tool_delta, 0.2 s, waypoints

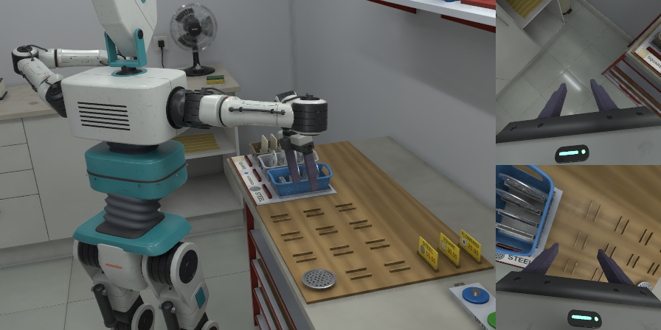R 127 735 1619, 17 98 -7, 44 -13 -89, 98. L -439 625 2113, 19 91 38, 90 0 -44, 60. Base. Camera 1665, -3 38 92, 100 7 0

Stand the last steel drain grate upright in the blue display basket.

R475556512498482489500 L500500500500500500500 B500500500
